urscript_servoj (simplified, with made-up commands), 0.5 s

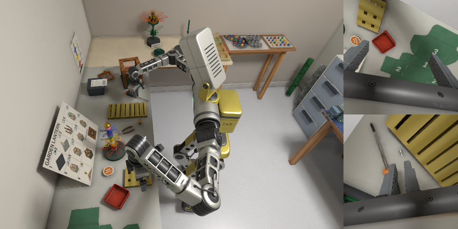R joints 75 57 -85 89 82 -83 54, 474 -324 865, 0 0 -100, 36 93 0, 14. L joints 146 78 -115 106 -70 115 -130, 335 396 1140, 0 0 -100, -33 94 0, 110. Torso joints 405. Base. Camera 242 752 1925, -2 -65 -76, -100 -3 5
right: servoj([1.3072, 0.9959, -1.4783, 1.5597, 1.4323, -1.4405, 0.9373])
right: rq_move(222)
left: servoj([2.5439, 1.3624, -2.0072, 1.8546, -1.2295, 2.0071, -2.2765])
left: rq_move(0)
set_torso([0.405])
set_base([0.000, 0.000, 0.0000])

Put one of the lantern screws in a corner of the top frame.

right: servoj([1.2885, 0.9756, -1.5165, 1.5211, 1.4255, -1.3855, 0.9695])
left: servoj([2.5423, 1.3644, -2.0083, 1.8572, -1.2312, 2.0049, -2.2762])
set_torso([0.406])
